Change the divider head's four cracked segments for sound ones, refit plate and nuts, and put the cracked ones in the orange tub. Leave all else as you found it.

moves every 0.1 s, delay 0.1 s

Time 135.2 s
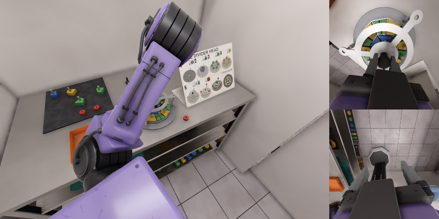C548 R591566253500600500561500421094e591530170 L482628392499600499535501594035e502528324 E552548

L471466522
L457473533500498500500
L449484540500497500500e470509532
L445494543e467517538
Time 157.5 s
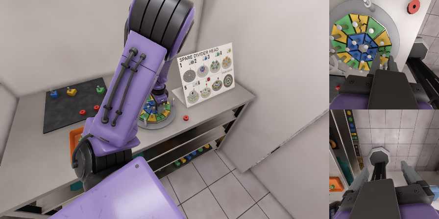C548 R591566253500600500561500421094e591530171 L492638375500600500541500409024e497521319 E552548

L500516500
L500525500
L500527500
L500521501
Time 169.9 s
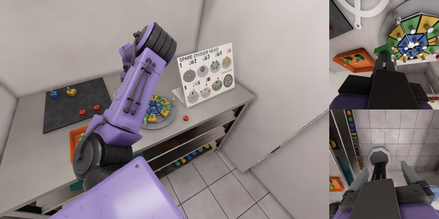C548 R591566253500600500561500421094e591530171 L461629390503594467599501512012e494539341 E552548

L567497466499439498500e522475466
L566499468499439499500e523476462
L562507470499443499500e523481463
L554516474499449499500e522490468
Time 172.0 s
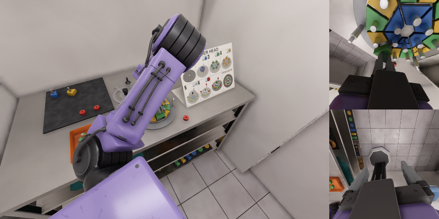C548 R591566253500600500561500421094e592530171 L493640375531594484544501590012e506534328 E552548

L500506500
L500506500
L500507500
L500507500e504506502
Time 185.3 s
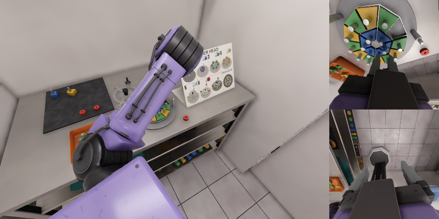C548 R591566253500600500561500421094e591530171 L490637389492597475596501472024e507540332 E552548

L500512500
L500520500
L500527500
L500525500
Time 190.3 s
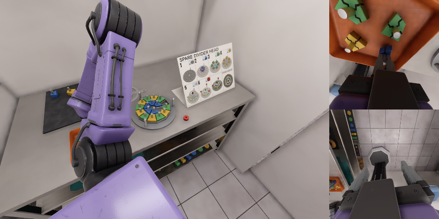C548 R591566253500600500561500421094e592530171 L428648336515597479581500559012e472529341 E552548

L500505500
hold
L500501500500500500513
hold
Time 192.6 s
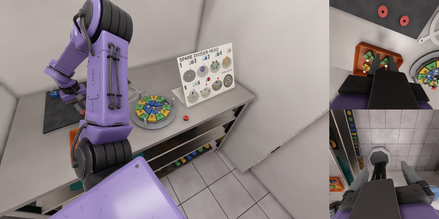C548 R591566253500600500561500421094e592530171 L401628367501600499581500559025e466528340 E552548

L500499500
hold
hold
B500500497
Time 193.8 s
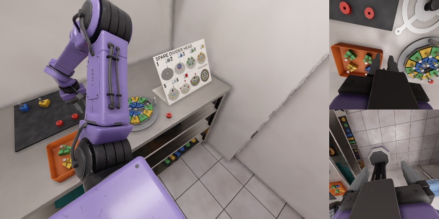C548 R591566252500600500561500421094e590530167 L401628367500600500581500559025e470528341 E552548

B500500419
R500500499 B500500418
R500500499 L500500500 B500500419
B500500422
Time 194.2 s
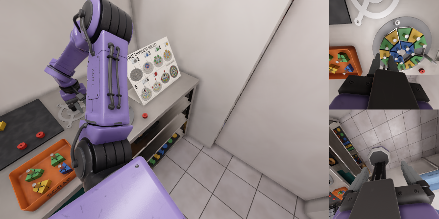C548 R591566252500600500561500421094e590530167 L401628367500600500581500559025e470528341 E552548

B500500427
B500500434
B499500442
L499500500 B499500452
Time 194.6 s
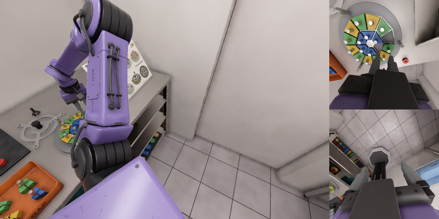C548 R591566252500600500561500421094e590530168 L401628368500600500581500559025e469528341 E552548

B500500463
R499500501 L498500499 B500500475
R500500502 B500500488
L498500499 B495500497
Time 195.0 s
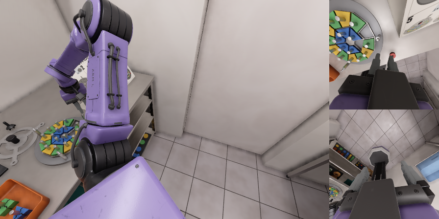C548 R591566252500600500561500421094e591530170 L401628368500600500581500559025e466528340 E552548

R499499501 B483500501
B467500500
B454500499
B445500499
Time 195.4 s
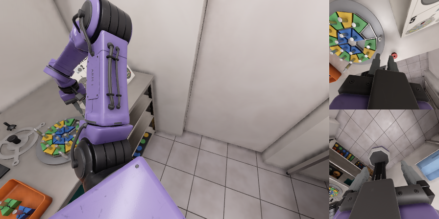C548 R590567252499600500561500421094e588530168 L400628367500600499581501559025e463528337 E552548

B440500499
B440500499
B445500500
B454500500
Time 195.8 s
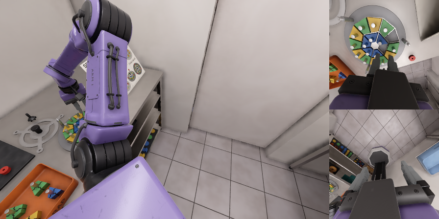C548 R591566253500600500561500421094e590530169 L401628367500600500581500559025e464528339 E552548

B467500500
B483500500
L503500502500500501500 B495500504
B501500514
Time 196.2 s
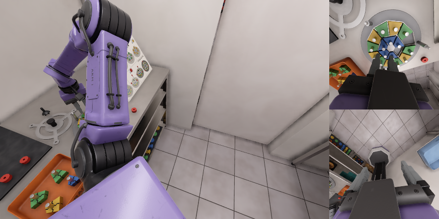C548 R591566253501600501561500421094e593530172 L402628368501600500581499559025e467528341 E552548

B501500527
B500500540
R496498499 L496501498 B500500551
R497499500 B500500560
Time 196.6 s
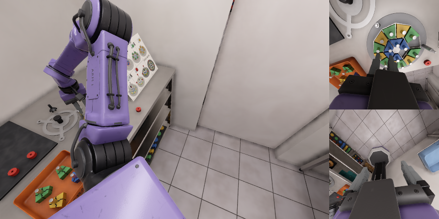C548 R591566253500600500561500421094e592530173 L401628367500600500581500559025e464528340 E552548

L499500500 B500500568
B500500574
R500500501 L500500499500499500500 B501500579
L499500499 B500500581
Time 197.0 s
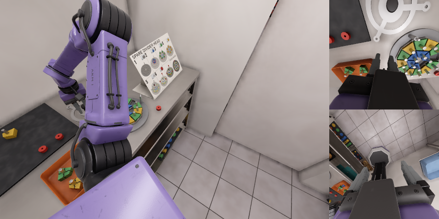C548 R591566253500600500561500421094e593530174 L400628367500600500581500559025e462528339 E552548

B500500581
L499500500 B500500579
B500500575
B500500570
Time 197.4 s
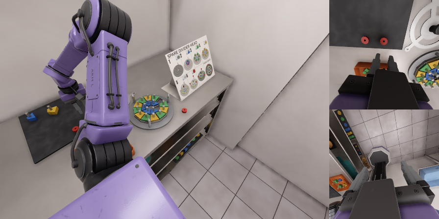C548 R591566253500600500561500421094e593530174 L401628367500600500580500560025e463528339 E552548

B500500562
R500500499 B500500553
L501499500 B500500542
B500500530
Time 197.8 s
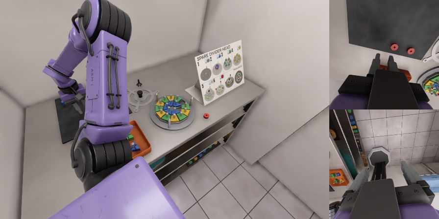C548 R591566253500600500561500421094e592530172 L400628367500600500580500560025e465528340 E552548

R501500498 L502499500 B500500518
L502500500500501500500
L502500501
hold
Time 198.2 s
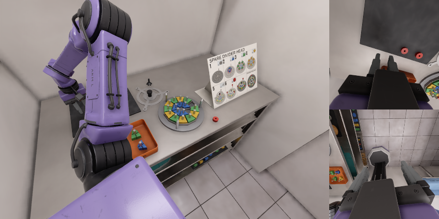C548 R591566253500600500561500421094e591530171 L401628367500600500581500559025e466528340 E552548

hold
hold
hold
L494501507502497501500
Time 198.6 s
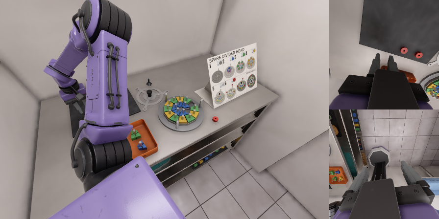C548 R591566253500600500561500421094e591530171 L401628367500600500581500559025e466528340 E552548

L487503516504493503500
L475506530507487506500
L465508542509482509500
L457509550511478512500
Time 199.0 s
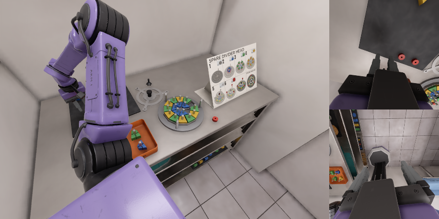C548 R591566253500600500561500421094e591530171 L396629374496600505575500566025e464530342 E552548

L453510554512476514500e489533523
L452510555512475515500e491539524
L451509555511475516500
L451509554509475517500
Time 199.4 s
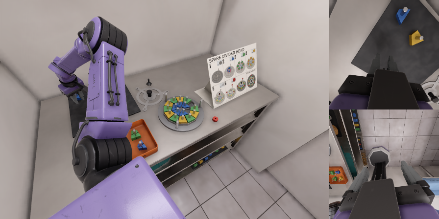C548 R591566253500600500561500421094e591530171 L379633394476596514551501586025e459543351 E552548

L451509553508475517500
L452509552507475517500
L455508549506477517500
L463506540505481515500
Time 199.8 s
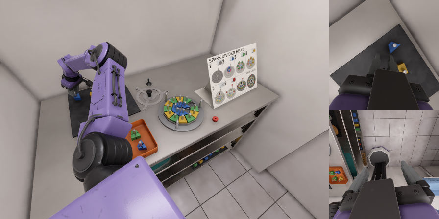C548 R591566253500600500561500421094e591530171 L363636411455589510524501597025e452563357 E552548

L472504529504486511500
L483501516503492507500
hold
hold
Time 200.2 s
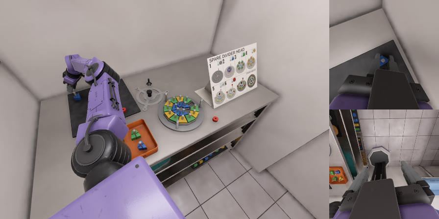C548 R591566253500600500561500421094e592530171 L356637418445583506511500599025e444574356 E552548

hold
L500500501
hold
hold
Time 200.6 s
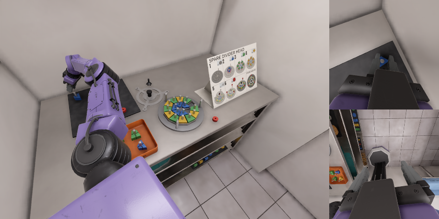C548 R591566253500600500561500421094e591530171 L356637419445583507512500599025e443574356 E552548

hold
L503507499
L505515498
L505524498
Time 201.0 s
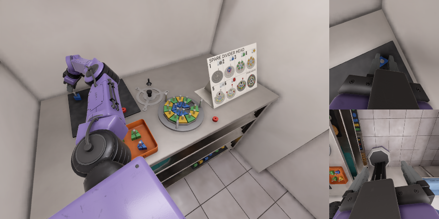C548 R591566253500600500561500421094e591530171 L356639419444583507512500599025e444575357 E552548

L503527499
L500522500
L500513500
L500505500
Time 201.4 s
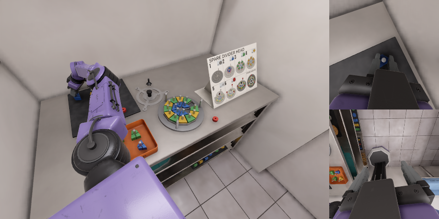C548 R591566253500600500561500421094e591530171 L357647418444583507512500599025e443578356 E552548

hold
hold
L500500500500500500476
hold
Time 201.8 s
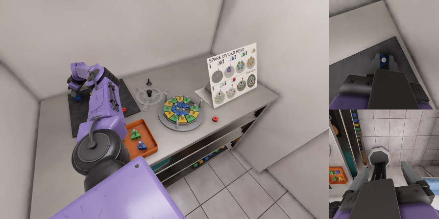C548 R591566253500600500561500421094e591530171 L357647419445583507512500599019e443579356 E552548

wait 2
L500500500
L500496500
L500492500
L500486499
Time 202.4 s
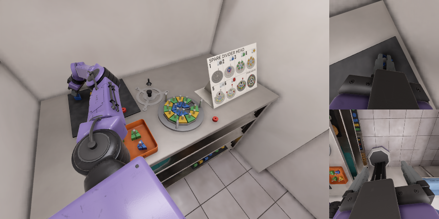C548 R591566253500600500561500421094e591530171 L357646419444583507512500599012e443578356 E552548

L500483499
L500486499
hold
hold
